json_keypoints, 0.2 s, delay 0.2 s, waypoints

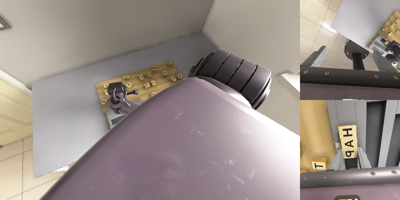R 409 -185 41, 0 0 -100, -89 46 0, 33. L 545 192 542, 0 0 -100, 0 -100 0, 110. Base. Head -50 64. Camera 96 -48 759, 28 -34 -90, -77 -64 0
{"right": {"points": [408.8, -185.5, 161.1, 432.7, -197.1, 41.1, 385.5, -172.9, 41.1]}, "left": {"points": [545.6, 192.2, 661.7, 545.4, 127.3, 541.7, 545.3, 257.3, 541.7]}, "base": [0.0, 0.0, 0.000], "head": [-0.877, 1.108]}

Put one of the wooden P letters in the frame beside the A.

{"right": {"points": [408.7, -185.7, 160.6, 437.9, -200.2, 40.6, 380.1, -170.4, 40.5]}, "left": {"points": [545.1, 192.1, 661.9, 545.1, 127.2, 541.8, 544.9, 257.2, 542.0]}, "base": [0.1, 0.0, 0.001], "head": [-0.875, 1.109]}
